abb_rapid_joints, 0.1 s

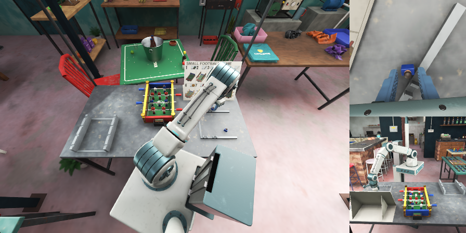R joints 112 64 13 76 -17 42 32, -90 -593 34, 0 0 -100, -82 58 0, 32. Torso joints 592. Base. Head -67 56. Camera -49 84 811, 22 -51 -83, -92 -39 0
MoveAbsJ [111.8,64.0,12.7,76.4,-17.0,41.6,32.0], vmax, fine, tool0;
g_MoveTo 32.3;
Set_torso [591.9];
Set_base [0.0,0.0,0.0];
Set_head [-67.3,56.1];

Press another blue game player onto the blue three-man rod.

MoveAbsJ [111.7,64.7,12.4,76.2,-17.1,40.9,32.0], vmax, fine, tool0;
Set_head [-67.2,56.0];
